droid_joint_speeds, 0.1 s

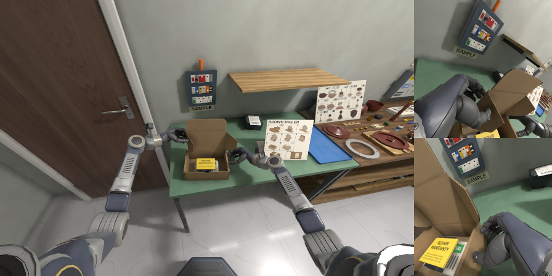R joints 46 35 -58 65 88 -46 -1, 600 -128 63, 2 85 -53, 100 -3 0, 44, tips 15 18 124, 21 77 126, 4 76 125, -12 77 122, -28 79 109. L joints 27 39 -27 64 83 -60 9, 636 99 184, -3 -94 -34, -100 3 2, 30, tips 15 -28 123, 21 -71 125, 4 -74 124, -13 -73 122, -27 -75 109. Torso joints 581. Base. Head 0 43. Camera 117 0 668, 73 0 -68, 0 -100 0

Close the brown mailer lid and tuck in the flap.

[0.00, 0.00, 0.00, 0.00, 0.00, 0.00, 0.00, 0.55, 0.000, 0.000, 0.000, 0.000, 0.000, 0.000, 0.000, 0.000, 0.000, 0.000, 0.000, 0.000, 0.000, 0.000, 0.000, -0.13, 0.01, -0.02, 0.00, -0.05, 0.13, 0.08, 0.84, 0.005, 0.010, 0.000, 0.000, -0.011, -0.005, 0.000, 0.000, 0.000, 0.000, 0.000, 0.000, 0.000, 0.000, 0.000, 0.000, 0.000, 0.000, 0.00, 0.00, 0.00]
